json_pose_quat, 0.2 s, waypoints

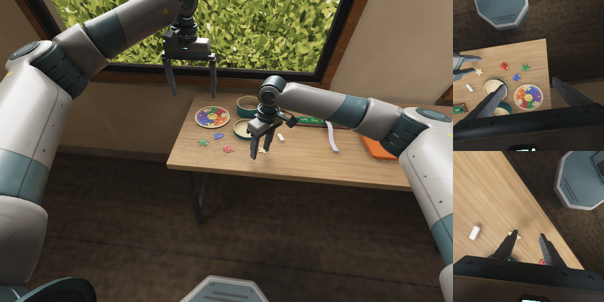R 624 -66 39, 0 0 -100, -70 72 0, 60. L 698 190 234, 0 0 -100, 0 100 0, 128. Camera 136 10 571, 66 8 -74, 11 -99 0
{"right": {"position": [0.624, -0.066, 0.039], "rotation": [0.001, -0.376, 0.927, 0.002], "gripper": 0.060}, "left": {"position": [0.698, 0.190, 0.234], "rotation": [0.001, 0.000, -1.000, 0.000], "gripper": 0.128}}

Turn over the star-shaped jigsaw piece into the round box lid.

{"right": {"position": [0.639, -0.071, 0.047], "rotation": [-0.001, -0.366, 0.930, 0.001]}}
